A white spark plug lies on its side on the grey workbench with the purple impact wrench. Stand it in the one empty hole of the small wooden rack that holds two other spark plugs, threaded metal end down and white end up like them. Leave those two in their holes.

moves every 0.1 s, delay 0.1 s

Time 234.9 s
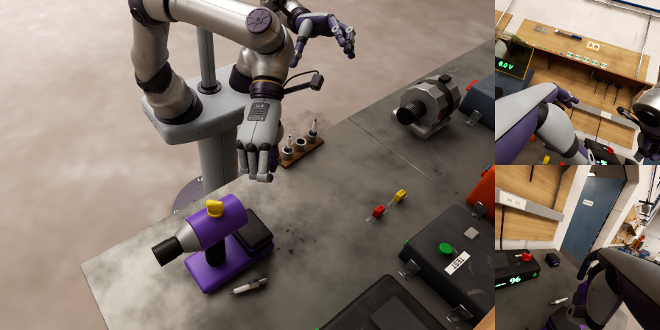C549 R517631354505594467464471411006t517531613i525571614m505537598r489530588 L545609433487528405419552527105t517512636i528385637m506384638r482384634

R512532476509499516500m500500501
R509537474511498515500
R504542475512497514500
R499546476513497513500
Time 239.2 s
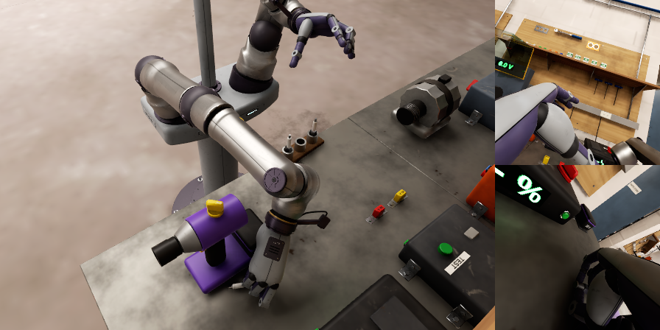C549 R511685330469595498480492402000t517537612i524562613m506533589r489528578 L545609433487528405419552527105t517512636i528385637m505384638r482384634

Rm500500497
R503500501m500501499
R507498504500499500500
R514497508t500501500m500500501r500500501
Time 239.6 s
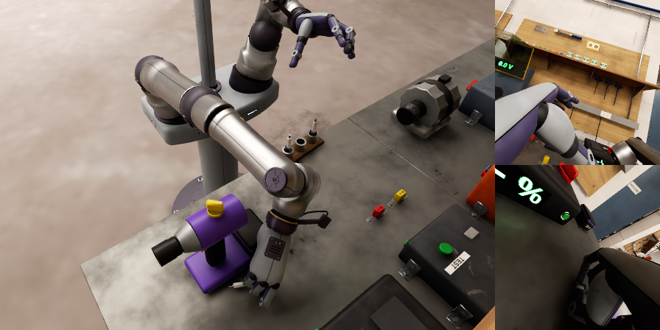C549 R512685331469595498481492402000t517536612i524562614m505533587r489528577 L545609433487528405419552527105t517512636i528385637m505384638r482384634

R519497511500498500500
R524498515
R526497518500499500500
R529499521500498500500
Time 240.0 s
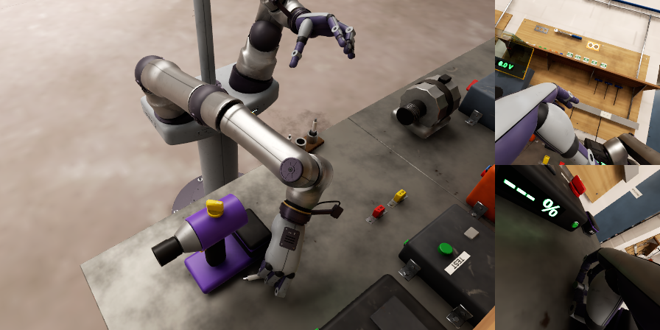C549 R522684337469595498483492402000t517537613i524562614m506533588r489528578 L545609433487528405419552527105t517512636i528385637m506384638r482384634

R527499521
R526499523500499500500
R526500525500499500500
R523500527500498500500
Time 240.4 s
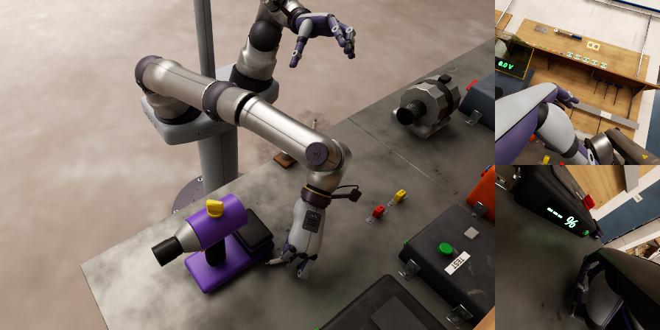C549 R533684347469595497485492401000t517537613i524562614m505533588r489528578 L545609433487528405419552527105t517512636i528385637m506384638r482384634

R521500528
R520499529501498500500
R518501530
R514501529500498500500
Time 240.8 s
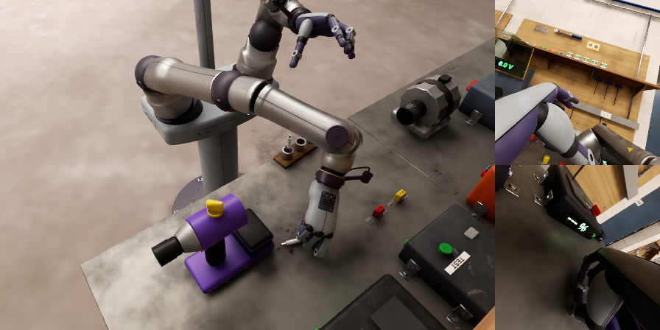C549 R542684359469595496488492401000t517537613i524562614m506533588r489528578 L545609433487528405419552527105t517512636i528385637m505384638r482384634

R510502525
R506502520500499500500
R504502514501499500500
R503501509501499500500
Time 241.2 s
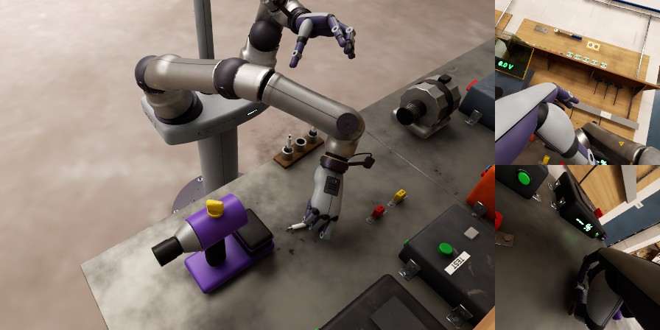C549 R545685368469595495490492401000t517537613i524562614m505533588r489528578 L545609433487528405419552527105t517512636i528385637m505384638r482384634

hold
hold
hold
Ri500499499
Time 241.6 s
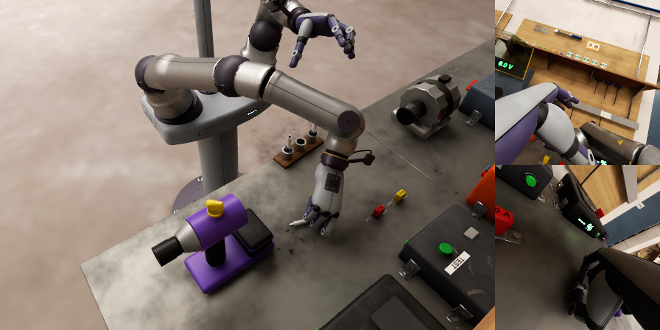C549 R545685369469595496490492401000t517537613i524562614m505533588r489528578 L545609433487528405419552527105t517512636i528385637m505384638r482384634

Ri500501500
Rt500499500
Rt500498500i500502500
Rt500497501i500502500
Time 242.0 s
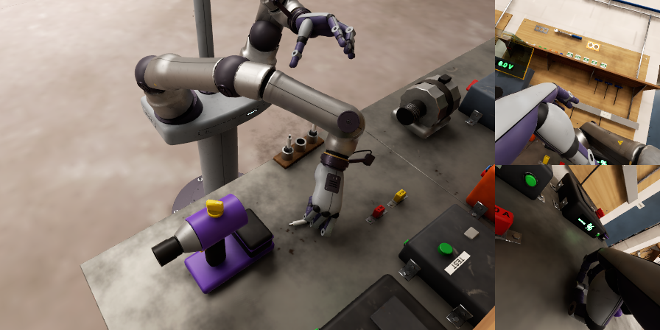C549 R545685369469595496490492401000t517536613i524564614m505533588r489528578 L545609433487528405419552527105t517512636i528385637m505384638r482384634

Rt500496500i500503500
Rt500494501i501507500m500501504r500501504
Rt500496500m500502507r500501507
Rm500503508r500502508
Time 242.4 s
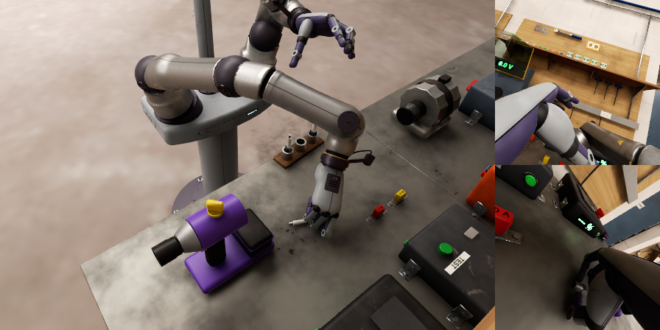C549 R545685369469595496490492401006t517530613i525571614m505534593r489529583 L545609433487528405419552527105t517512636i528385637m505384638r482384634

Rt500500499m500502506r500502506
Rm500502504r500501504
hold
Rr500500501
Rm500500501
hold
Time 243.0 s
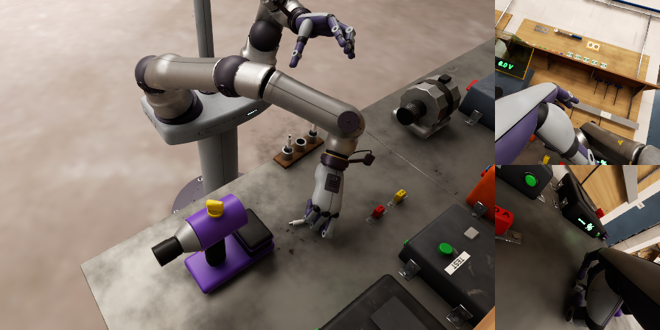C549 R545685369469595496490492401008t517530613i525571614m506536599r489530588 L545609433487528405419552527105t517512636i528385637m505385638r482384634

Lm500501500
Lm500514501r501508501
Lm500548492r503536500
Lm500562479r506565483
Li500501500m500558464r505568465
Lm500532472r503547458
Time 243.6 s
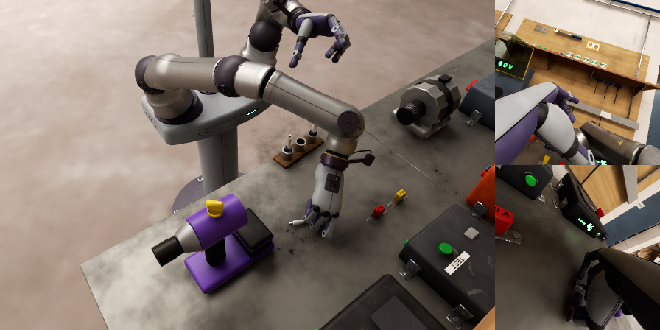C549 R545685369469595496490492401008t517530613i525571614m506536599r489530588 L545609433487528405419552527076t517512636i528386637m505454612r488456612

Lr501520476
Lm500506491r500506490
Lr500503493
R500496500 Lt500495501i499509501r500502493
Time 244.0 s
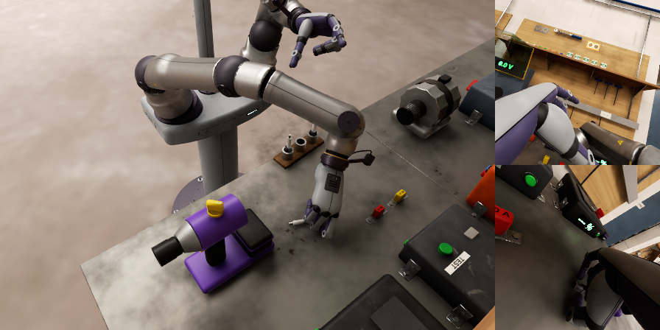C549 R545685369469595496490492401008t517530613i525571614m505536599r489530588 L545609433487528405419552527071t517512636i528386637m505463600r489468593

R499487500 L500500499t500489501i499514501
R495475499499499499500 L500500498500501500500t500487501i499514501
R490465499499498497500 L500500497501502500500t500488500i499511499
R483459500498496494500 L500500496501502500500t500490499i499511491
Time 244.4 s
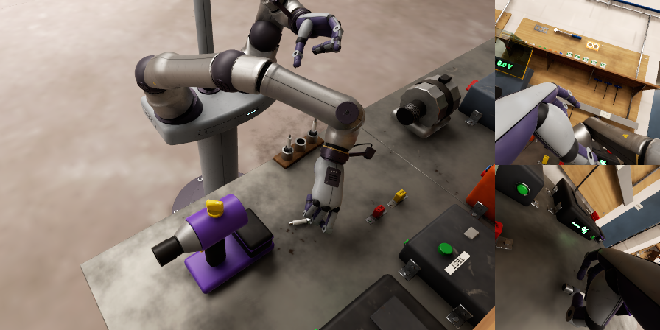C549 R543675369471596494492492401008t517530613i525571614m506536599r489530588 L545609433485529405420552528049t517499637i527402638m506464599r489469588

R476455503497494490500 L501500495500502501500t500490493i499511484
R469455506497493488500 L500501494501503501500t500489485i499512478
R465458510497493487500 L500501493501503500500t500487481i499511484
R462462513497492487500 L500501490502504500500t500489485i499511491
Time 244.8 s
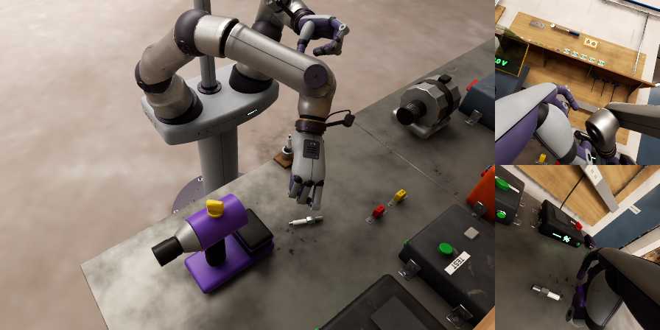C549 R532657371488599487500487401008t517530613i525571614m505536599r489530588 L545609430481530406420551532026t517483623i526418617m505464599r489469588

R459465517497492487500 L500501486502506501500t500490490i499510497
R459469521497493487500 L501502482503507501500t500491494i500506499
R459472525497493487500 L501505477505509500500t500496498i500504500
R457475528497492488500 L501508471508511500500t500496499
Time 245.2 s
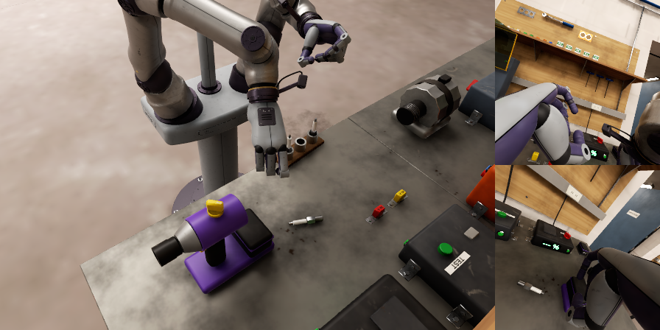C549 R515642380510598481508480402008t517530613i525571614m505536599r489530588 L545611422470534411424549544010t517472613i525427614m505464599r489469588

R458480528497493489500 L501510466510512500500t500498500i500503499m500500499r500501499
R457483531497493489500 L501513463511513498500t500499500i500501500m500499500r500501500
R457486534498493489500 L502517462513512497500t500499499i500502499m500500499
R462491532498495490500 L502519464514511496500i500499501m500500501r500500501
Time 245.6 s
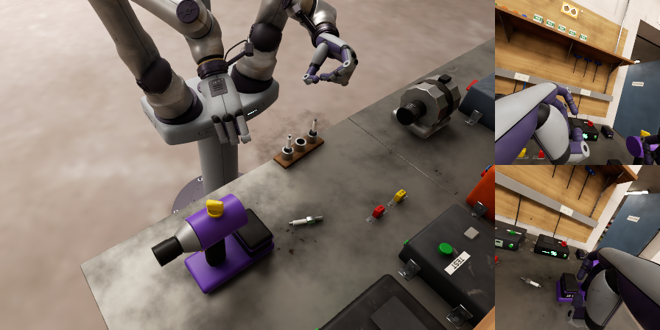C549 R497635393529593478515473405008t517530613i525571614m505536599r489530588 L545617407456549425436541565007t517470613i525429614m506463598r489470588

R470496526499496493500 L502519465514510495500
R477499520499497495500 L503521466514508494500
R483501514500498497500 L502523468514507493500t500500501i500499500
R491502509500498498500 L502523471513506492500
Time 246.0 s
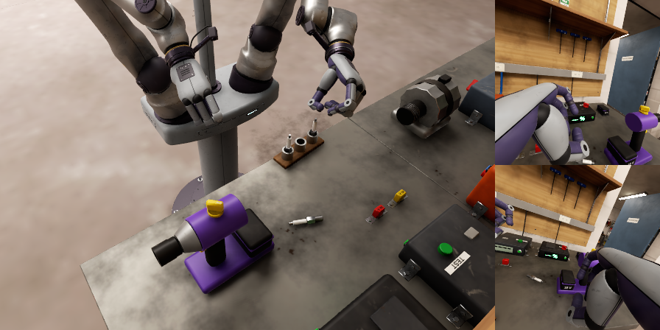C549 R487633403539590478517470406008t517530613i525571614m506536599r489530588 L545627393451567444448530580007t517470612i525428615m506464599r489470589

R496502504 L502523474513505492500
L503521477512503492500
L503523477512502491500
L503526477513501490500
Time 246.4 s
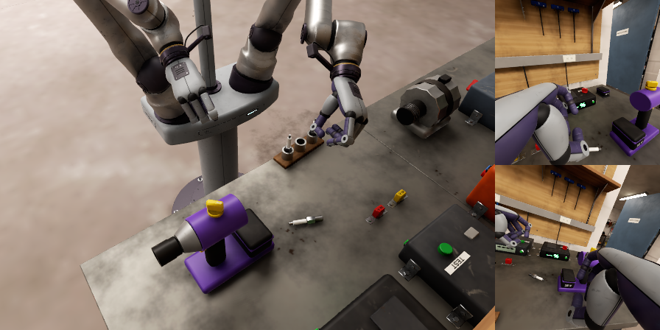C549 R486634404540589478517469406008t517530613i525571614m506536599r489530588 L546637383458582461457519588007t517470613i525428614m506464599r489470589

L503527478513500489500
L502526480513499488500
L501527482512498487500
L501528484512498487500
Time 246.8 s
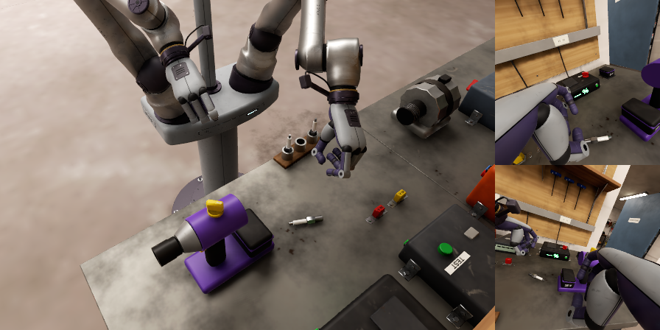C549 R486634404539589478517470406008t517530613i525571614m505536599r489530588 L547650375473594479458508591007t517470613i525428614m505464599r489470589

L501528487512497487500
L500528488511497486500
L500524491509497488500
L500519494507497490500
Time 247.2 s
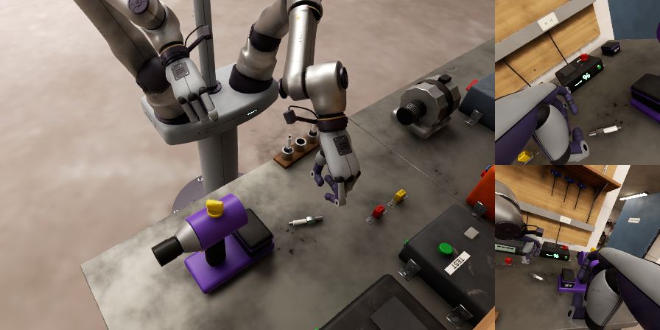C549 R486634404539589478517470406008t517530613i525571614m506536599r489530588 L548662371492600495456501590007t517470613i525428614m505464599r489470589

L500513496504498493500
L500510498503499495500
hold
hold
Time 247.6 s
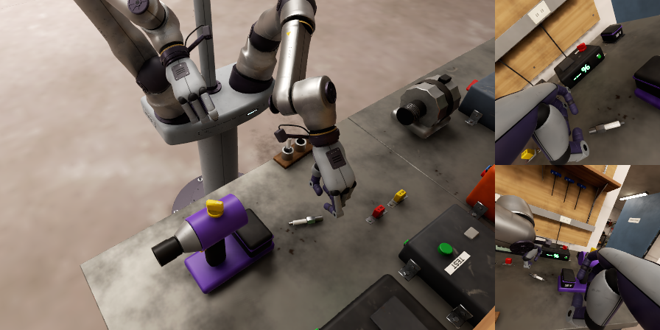C549 R486634404539589478517470406008t517530613i525571614m506536599r489530588 L548667370500600500454500589007t517470613i525428614m506464599r489470589

hold
L494505498
L487511496
L480516495
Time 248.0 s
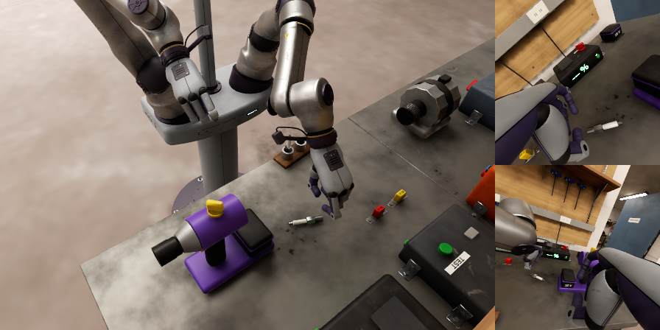C549 R486634404539589478517470406008t517530613i525571614m506536599r489530588 L546669369500600500454500589007t517470613i525428614m506464599r489470589

L477519495500501500500
L478523495500502500500
L482526495500502500500
L488524497
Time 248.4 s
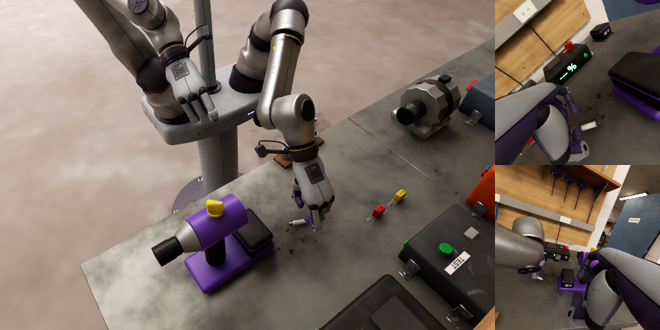C549 R486634404539589478517470406008t517530613i525571614m505536599r489530588 L537678367500600500456500590007t517470613i525428614m505464599r489470589

L494519499
L498514500
L499511500
L500508500
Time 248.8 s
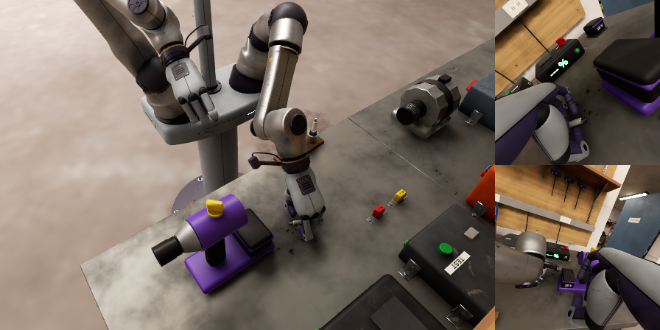C549 R486634404539589478517470406008t517530613i525571614m506536599r489530588 L535685367500600500456500590007t517470613i525428614m506464599r489470589

L501506500
hold
L500503500
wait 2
L500502501t500495500i500504501
L500501501
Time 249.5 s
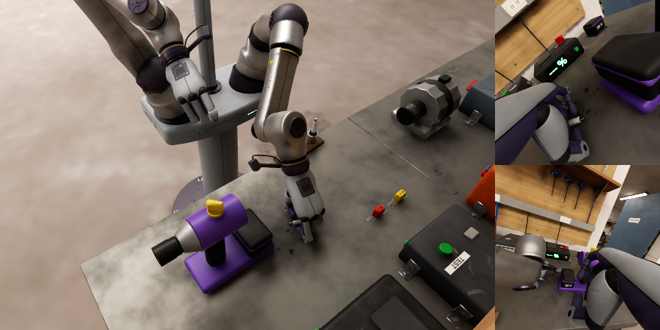C549 R486634404539589478517470406008t517530613i525571614m505536599r489530588 L535686367500600500456500590007t517469613i525429613m506464599r489470589

Li500504501
Lt500498500i500505501
Li500505500
Lt500498499i500505500
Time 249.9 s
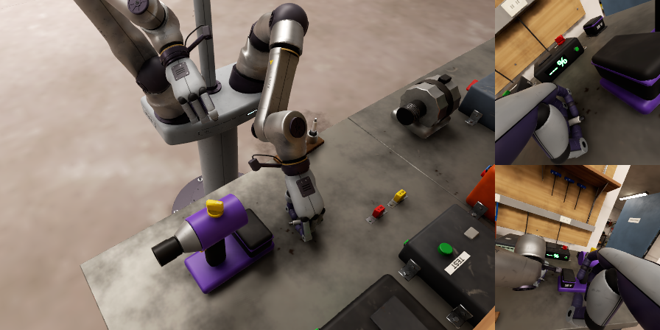C549 R486634404539589478517470406008t517530613i525571614m506536599r489530588 L535686367500600500456500590000t517464613i524435614m506464599r489470589

Lt500497499i500505500
Lt500496500i500504501
Lt500501500i500499500
Lt500499499i500501499m500501497r500500497
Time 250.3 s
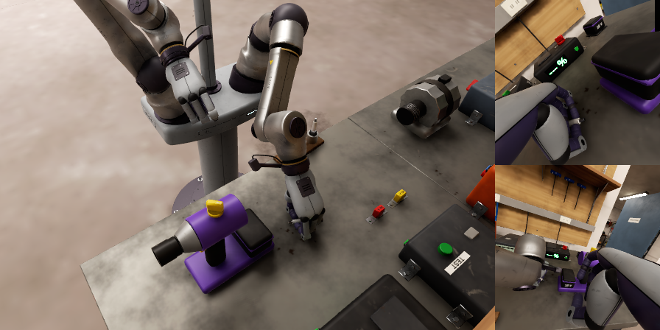C549 R486634404539589478517470406008t517530613i525571614m506536599r489530588 L535686367500600500456500590000t517462613i524440614m506464599r489470589

Lm500502495r500502495
Lt501497499i500502499m500502495
Li500503499m500502495r500501495
Lm500502495r500501495
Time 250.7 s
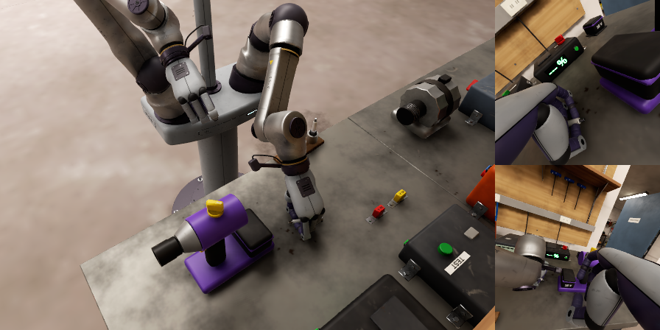C549 R486634404539589478517470406008t517530613i525571614m505536599r489530588 L535686367500600500456500590000t517461612i524439613m506466594r489471584

L500500500m500502495r500501495
L500497500t500499499m500502495r500501495
L500492500m500501495r500500496
L502486500
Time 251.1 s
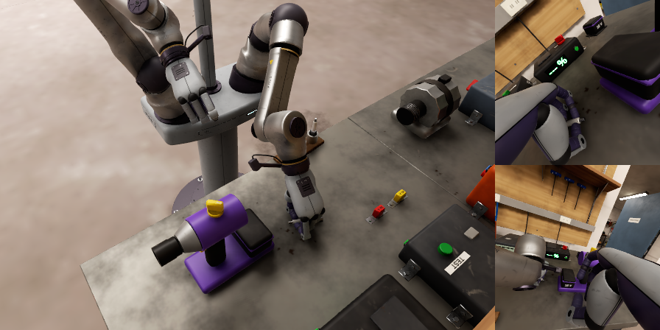C549 R486634404539589478517470406008t517530613i525571614m506536599r489530588 L535685367500600500456500590000t518461612i524439614m506468588r489472578

L505482500m500500497r500499497
L511478501
L514474503
L516471504
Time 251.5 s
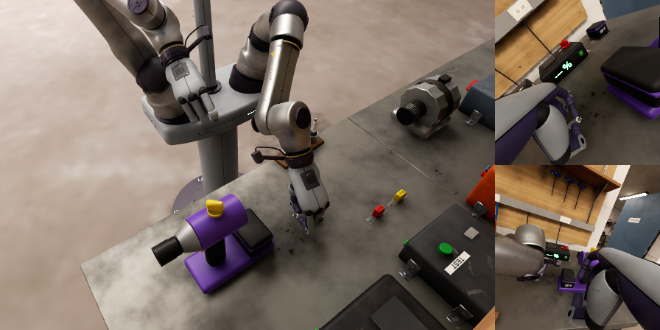C549 R486634404539589478517470406008t517530613i525571614m506536599r489530588 L538677368500600500456500590000t517461612i524439614m506468584r489471574

L515470503
L512470502
L507471501
L503482501
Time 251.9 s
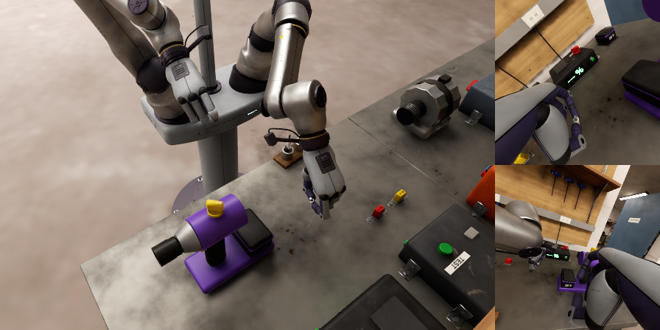C549 R486634404539589478517470406008t517530613i525571614m505536599r489530588 L544664369500600500456500590000t517461613i524439614m505468584r489471574

L501495500
hold
hold
L500494506501503502500t500498499i500504497m500500499r500500499
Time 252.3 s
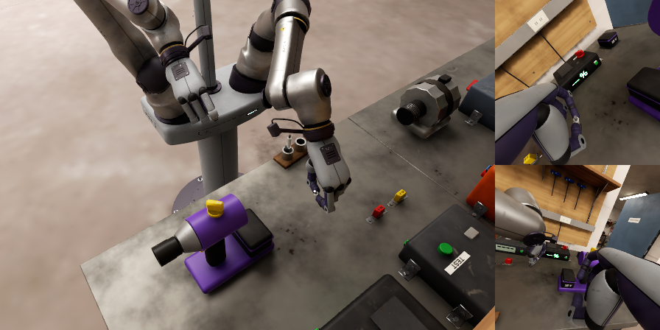C549 R486634404539589478517470406008t517530613i525571614m506536599r489530588 L545661369500600500456500590000t517461613i524439614m505468584r489471574

L500488514502506505500i500505497m500500497r500500497
L501483526502508508500m500500496
L500482536503510510500t500498498m500500496r500501498
L499483543503511510500
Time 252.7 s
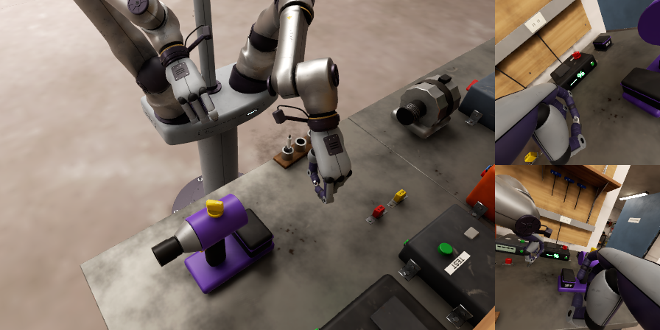C549 R486634404540589478517470406008t517530613i525571614m505536599r489530588 L544655379490599503467493594000t517461613i524439614m505468580r489472571

L497487545503511510500
L497490546503510510500
L498494548503509509500
L498497548503509509500
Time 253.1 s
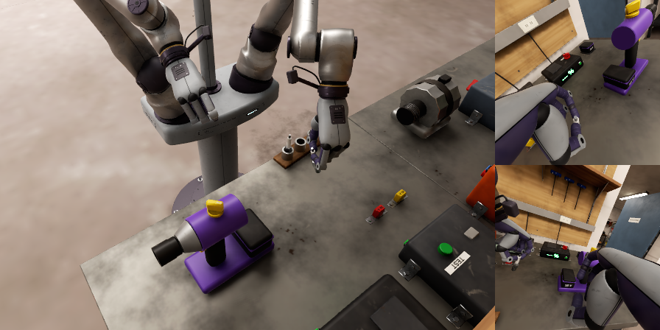C549 R486634404540589478517470406008t517530613i525571614m505536599r489530588 L543651397479597508481488597000t517460613i524439614m506468579r489472571

L497499547503510510500
L498503547504511510500
L498507544504511510500
L499510535504510510500
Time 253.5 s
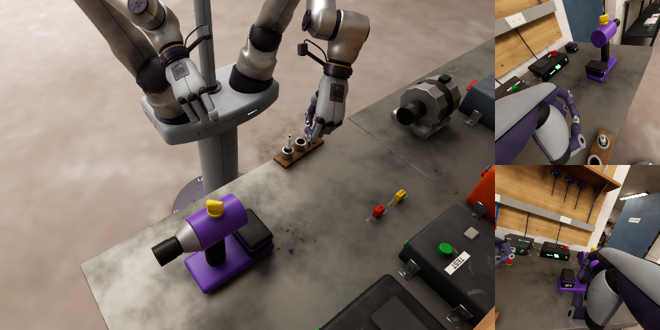C549 R486634404540589478517470406008t517530613i525571614m506536599r489530588 L541651417468593516497483598000t517460613i524439614m506468579r489472571

L501511526503509509500
L501512515503508508500
L501511509502506506500
L501509504501504504500
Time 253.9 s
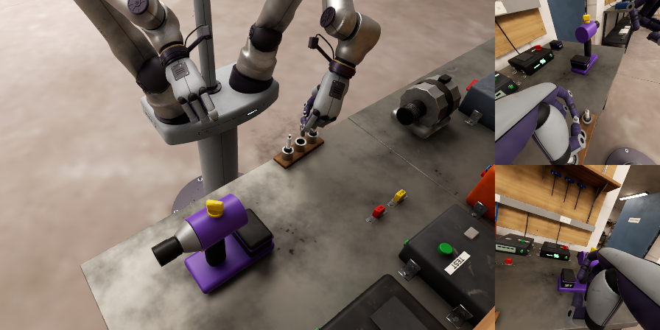C549 R486634404540589478517470406008t517530613i525571614m506536599r489530588 L541655427459588524512480597000t517460613i524439614m506468579r489472571

L502506502501503503500
L501503500501502502500
hold
hold
